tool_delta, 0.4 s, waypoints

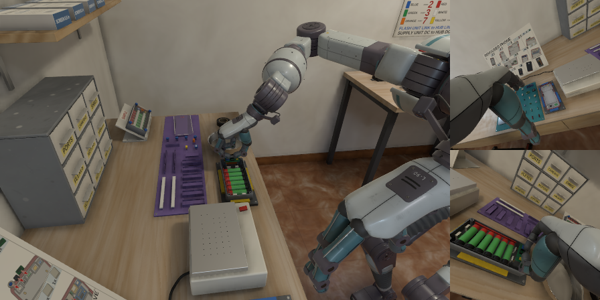R 23 569 795, -4 100 -4, -100 -4 -6, 0, tips 24 43 133, 27 72 135, 9 55 82. L 193 351 245, 0 100 0, 95 0 31, 119, tips 22 14 152, 30 -130 154, 6 -130 154. Base. Camera 621, 0 56 83, 100 0 0

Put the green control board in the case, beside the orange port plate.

R499499514500492501500t501504498i500496498m500500500 L500500500 B500500500
